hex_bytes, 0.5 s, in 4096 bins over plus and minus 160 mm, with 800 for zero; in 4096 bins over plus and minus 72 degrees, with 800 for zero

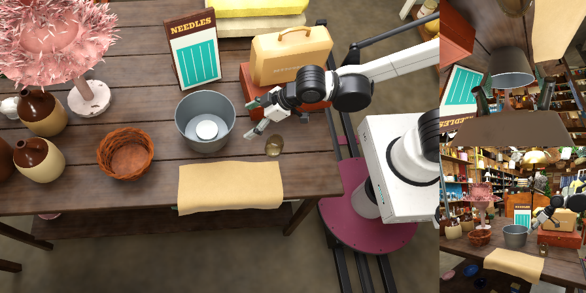R 83 897 537, -58 81 5, -8 0 -100, 94. Camera 1041, -1 89 45, 100 1 0

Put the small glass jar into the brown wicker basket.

C608DC6817FB7F77F5402
